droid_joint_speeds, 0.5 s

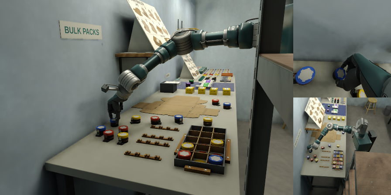R joints 89 27 -121 70 -123 64 -70, 693 -206 35, 6 2 -100, 67 -74 3, 22, tips 15 21 124, 15 72 125, 6 44 72, -10 40 64, -21 39 58. Torso joints 695. Base. Camera 427 739 367, 11 -97 -23, -99 -11 -3

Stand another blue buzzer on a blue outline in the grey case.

[0.23, 0.02, -0.11, 0.44, -0.19, 0.37, 0.36, 0.92, 0.001, 0.000, 0.000, 0.000, -0.002, 0.000, 0.000, 0.000, -0.008, 0.000, 0.000, -0.008, -0.001, 0.001, -0.005, -0.001, 0.000, 0.000, 0.000]
